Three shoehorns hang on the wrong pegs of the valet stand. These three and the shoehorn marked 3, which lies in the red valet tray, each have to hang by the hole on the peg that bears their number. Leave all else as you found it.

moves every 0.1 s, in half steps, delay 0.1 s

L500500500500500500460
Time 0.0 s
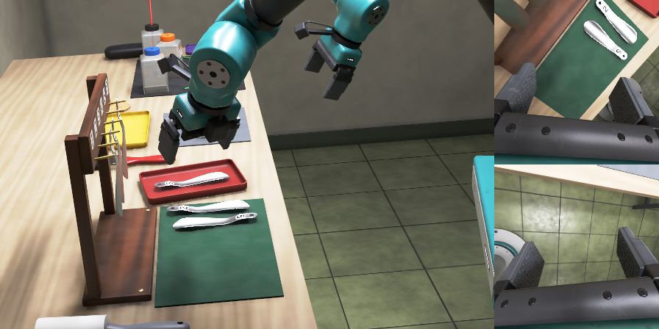C523 R530640678454587517468466588094 L469628561470586541582502557094

L502500501502498501460
L503502503505496504460
L502502507508492509460
L497504513512486513465
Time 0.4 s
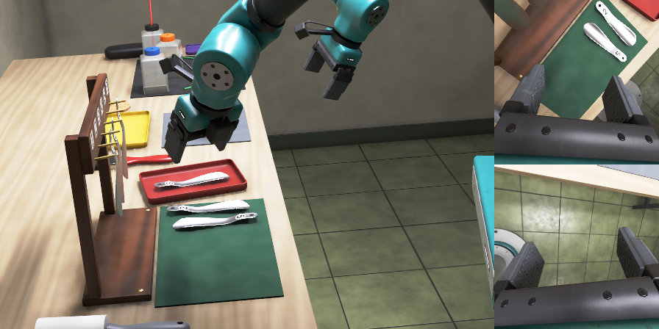C523 R530640678454587517468466588094 L470628562465583543580503560066

L491502523517480520500
L484500528522476527500
L480498530525472532500
L477496525524468533500
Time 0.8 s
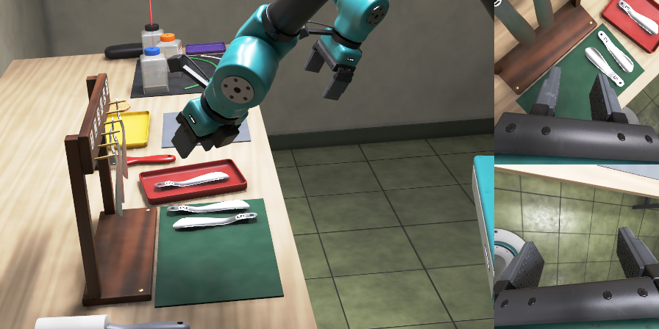C523 R530640678454587517468466588094 L467628567447571547570506571040

L478492520523466532500
L478488513520468532500
L478484510520466535500
L476480506519464537500
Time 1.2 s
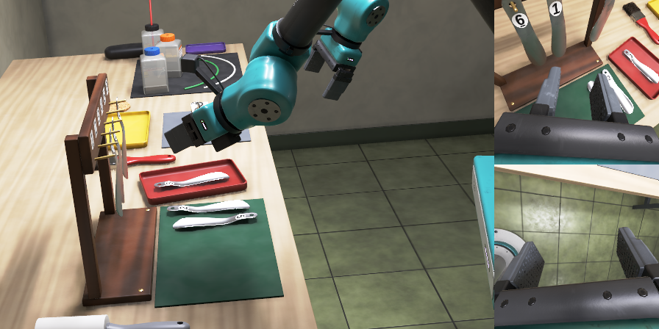C523 R530640678454587517468466588094 L462625571419544538545507589040

L478478505516464537500
L480474502515464539500
L484470500513464540500
L491468498512464539500
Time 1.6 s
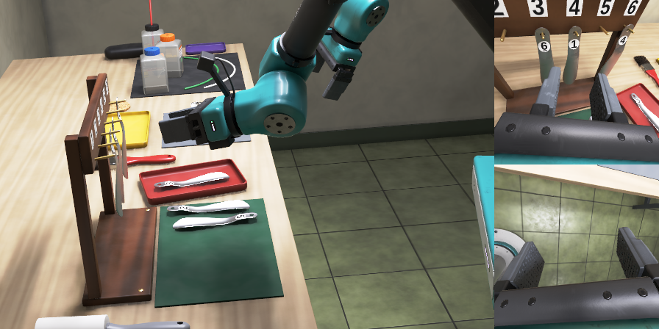C523 R530640678454587517468466588094 L458620571403515517518505598040

L495470496510466537500
L498474499507472532500
L497480503506480524500
L498484506504486517500
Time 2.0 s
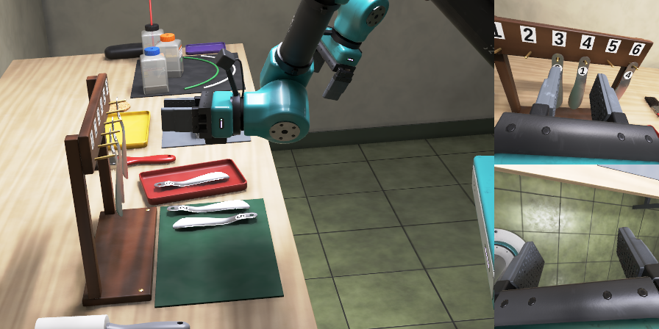C523 R530640678454587517468466588094 L457614571400492497497501600040

L497490503502492510500
hold
hold
L499500502
L493504502
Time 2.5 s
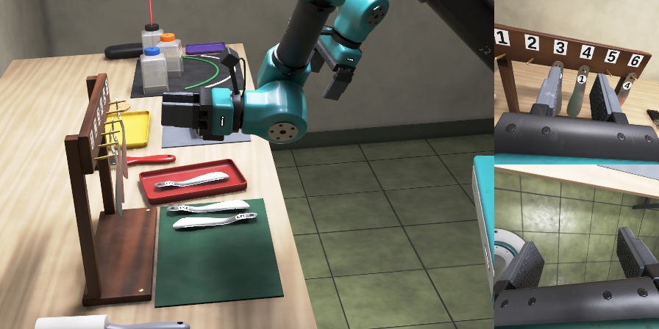C523 R530640678454587517468466588094 L457613571401488493493500600040

L483508504
L469514505500500497500
L457518511500500494500
L447524513501500493500
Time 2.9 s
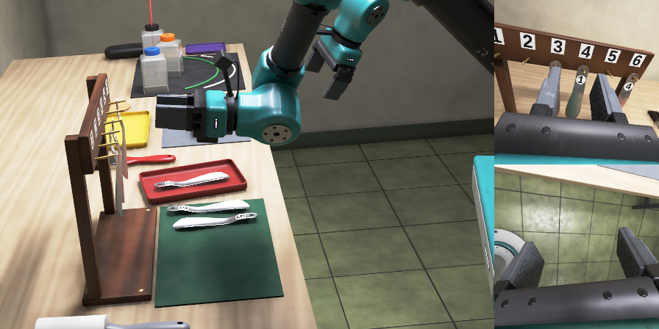C523 R530640678454587517468466588094 L452615572401489493493500600040

L439526514501500493500
L443524512500500494500
L451516508500500494500
L461508503
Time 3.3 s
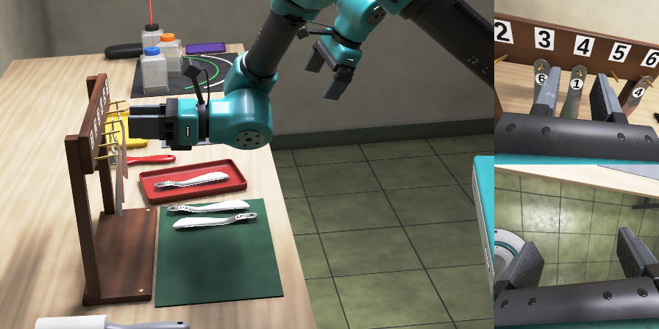C523 R530640678454587517468466588094 L440621575400494493493500600040

L469502500
L477502499
L487500500
hold
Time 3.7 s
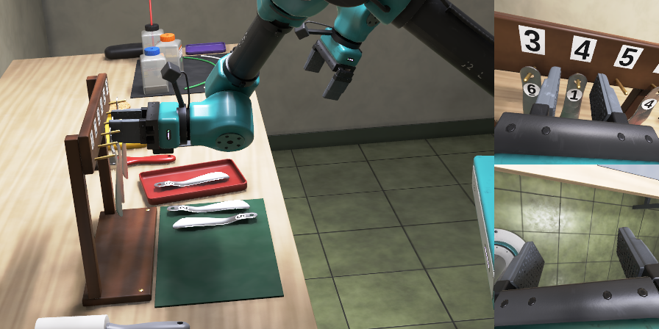C523 R530640678454587517468466588094 L433621575400495493493500600040

hold
L500500500500500500460
hold
hold
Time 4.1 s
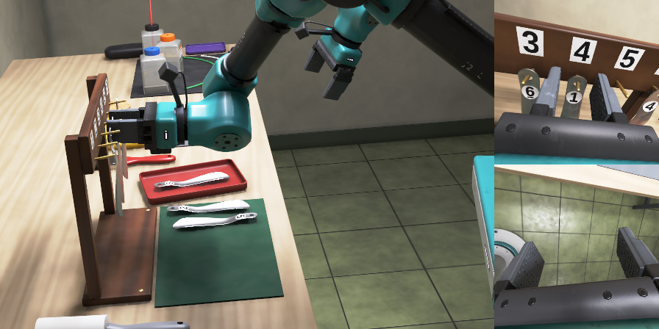C523 R530640678454587517468466588094 L433621575400495493493500600033

hold
hold
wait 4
L501500498
L503498500
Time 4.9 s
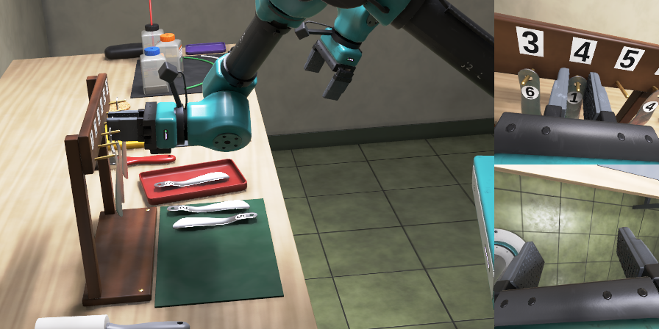C523 R530640678454587517468466588094 L433621575400495493493500600021

L506496500
L513494500
L520494501
L527494502
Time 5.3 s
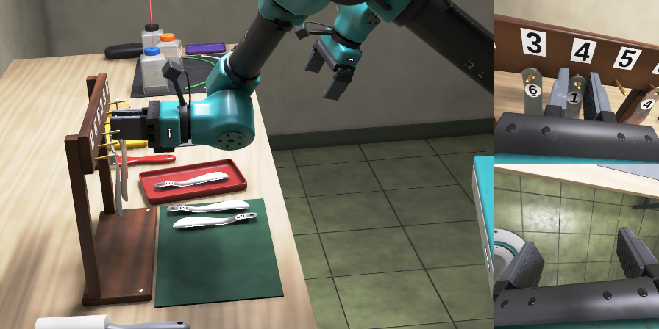C523 R530640678454587517468466588094 L436620575400495493493500600021

L533496502
L531494492
L528494476
L519498456
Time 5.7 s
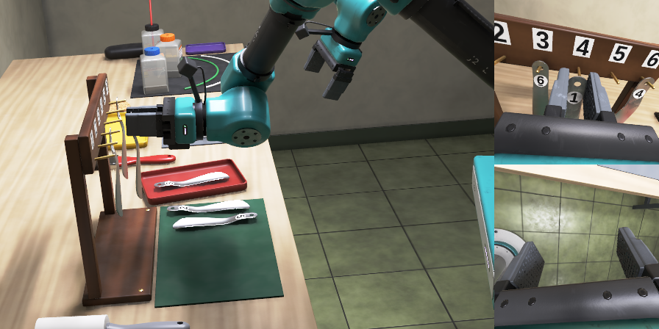C523 R530640678454587517468466588094 L443619573400495493493500600021

L512500439
L505500423
L502500410
L501500409
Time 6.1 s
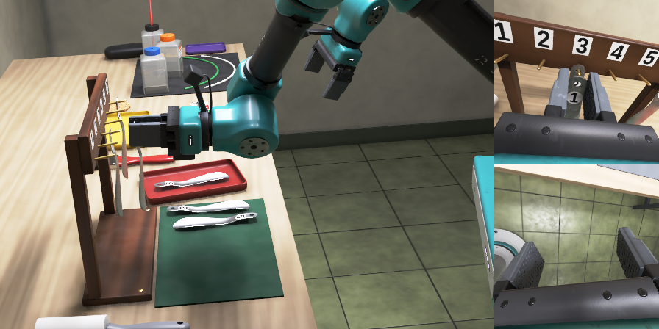C523 R530640678454587517468466588094 L444619557400495493493500600021

L501502409
L501502425
L500500438
L499500457
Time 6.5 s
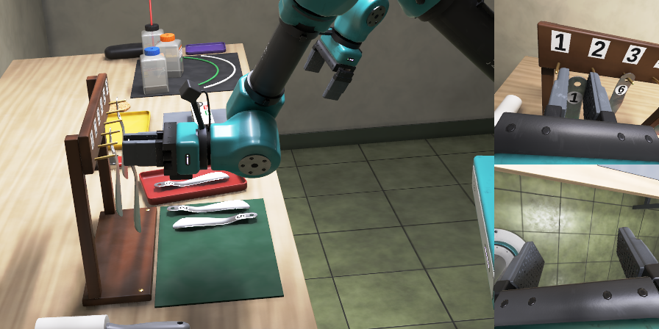C523 R530640678454587517468466588094 L444619540400495493493500600021

L501500474
L502500488
hold
hold
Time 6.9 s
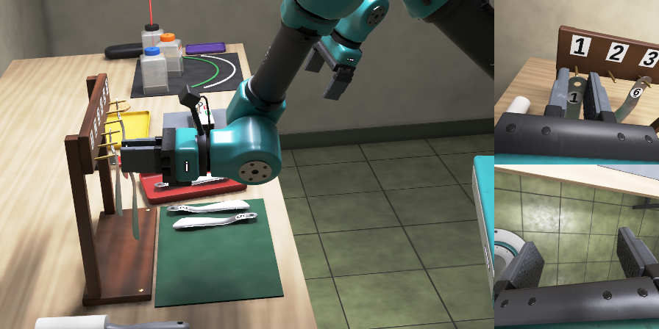C523 R530640678454587517468466588094 L444619537400495493493500600021

hold
L497500500
L494500500
L491500498
L488500498
L486500498
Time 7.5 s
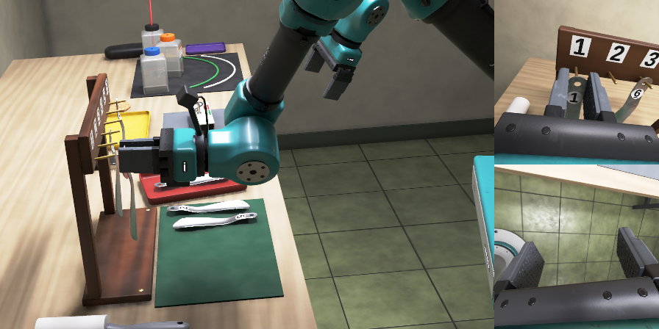C523 R530640678454587517468466588094 L443619537400495493493500600021

L482502500
L480504499
L480504499
L481504497
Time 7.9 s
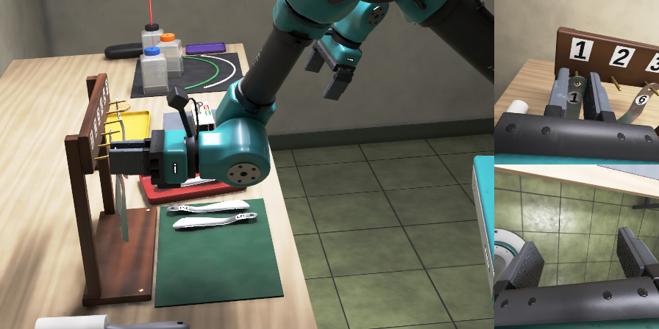C523 R530640678454587517468466588094 L439620536400495493493500600021

L483504499
L488502498
L496502499
L497502500
